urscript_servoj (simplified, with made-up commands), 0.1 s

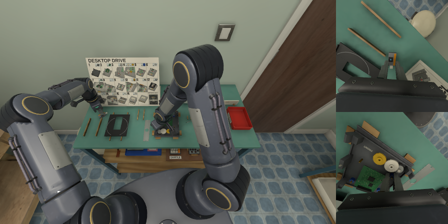R joints -32 49 -20 116 -17 8 8, 439 -73 19, 23 10 -97, -43 90 -1, 11. L joints 10 60 10 61 -33 62 -59, 621 254 39, 0 1 -100, 94 34 0, 19. Torso joints 541. Base. Head -15 54. Camera 44 -18 724, 56 -15 -81, -26 -97 0
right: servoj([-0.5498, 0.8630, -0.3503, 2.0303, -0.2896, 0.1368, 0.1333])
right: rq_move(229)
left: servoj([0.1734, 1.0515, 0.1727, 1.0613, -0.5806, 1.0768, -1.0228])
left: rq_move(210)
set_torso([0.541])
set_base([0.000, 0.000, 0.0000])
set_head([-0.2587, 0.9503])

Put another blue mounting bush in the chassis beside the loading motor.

right: servoj([-0.5492, 0.8632, -0.3505, 2.0313, -0.2896, 0.1358, 0.1331])
right: rq_move(204)
set_base([0.000, 0.000, -0.0002])
